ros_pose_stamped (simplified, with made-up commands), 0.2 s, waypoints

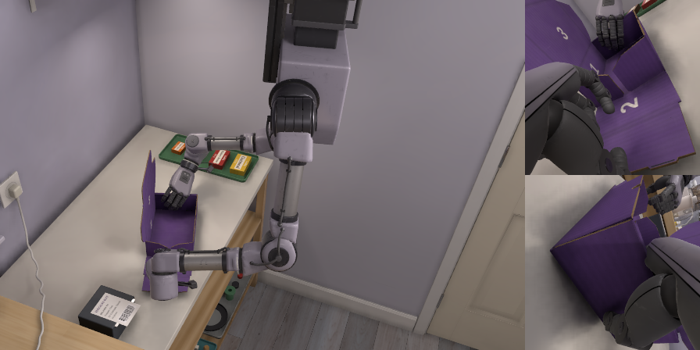R 407 -97 19, 48 16 -86, -11 99 12, 3, tips 11 40 121, 21 58 124, 5 59 124, -12 61 120, -31 63 109. L 366 252 42, 7 -27 -96, -28 92 -28, 24, tips 16 -21 107, 24 -76 110, 5 -43 74, -11 -40 66, -27 -38 59. Base. Camera 111 1338 1380, -1 -77 -64, -100 -5 7
right_pose: {position: {x: 0.4069, y: -0.0966, z: 0.0186}, orientation: {x: -0.039, y: 0.964, z: 0.074, w: 0.253}}
right_gripper: {position: 0.0028}
right_thumb: {thumb_x: 0.0114, thumb_y: 0.0404, thumb_z: 0.1207}
right_index: {index_x: 0.0214, index_y: 0.0576, index_z: 0.1244}
right_middle: {middle_x: 0.0050, middle_y: 0.0589, middle_z: 0.1238}
right_ring: {ring_x: -0.0120, ring_y: 0.0607, ring_z: 0.1204}
right_little: {little_x: -0.0313, little_y: 0.0626, little_z: 0.1092}
left_pose: {position: {x: 0.3661, y: 0.2522, z: 0.0417}, orientation: {x: -0.143, y: 0.980, z: -0.139, w: 0.018}}
left_gripper: {position: 0.0238}
left_thumb: {thumb_x: 0.0165, thumb_y: -0.0207, thumb_z: 0.1071}
left_index: {index_x: 0.0235, index_y: -0.0756, index_z: 0.1096}
left_middle: {middle_x: 0.0050, middle_y: -0.0433, middle_z: 0.0742}
left_ring: {ring_x: -0.0113, ring_y: -0.0401, ring_z: 0.0659}
left_little: {little_x: -0.0271, little_y: -0.0380, little_z: 0.0592}
base: {forward: 0.0000, left: 0.0000, turn_left: 0.000}

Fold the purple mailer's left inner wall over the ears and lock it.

right_pose: {position: {x: 0.4029, y: -0.0936, z: 0.0071}, orientation: {x: -0.041, y: 0.965, z: 0.075, w: 0.246}}
right_gripper: {position: 0.0006}
right_thumb: {thumb_x: 0.0191, thumb_y: 0.0679, thumb_z: 0.1068}
right_index: {index_x: 0.0204, index_y: 0.0396, index_z: 0.1165}
right_middle: {middle_x: 0.0050, middle_y: 0.0513, middle_z: 0.1208}
right_ring: {ring_x: -0.0123, ring_y: 0.0595, ring_z: 0.1195}
right_little: {little_x: -0.0313, little_y: 0.0615, little_z: 0.1090}
left_pose: {position: {x: 0.3635, y: 0.2648, z: 0.0097}, orientation: {x: -0.140, y: 0.980, z: -0.138, w: 0.017}}
left_gripper: {position: 0.0275}
left_thumb: {thumb_x: 0.0154, thumb_y: -0.0176, thumb_z: 0.1081}
left_index: {index_x: 0.0232, index_y: -0.0757, index_z: 0.1096}
left_middle: {middle_x: 0.0050, middle_y: -0.0434, middle_z: 0.0731}
left_ring: {ring_x: -0.0113, ring_y: -0.0408, ring_z: 0.0660}
left_little: {little_x: -0.0269, little_y: -0.0372, little_z: 0.0593}
base: {forward: 0.0000, left: 0.0003, turn_left: 0.001}
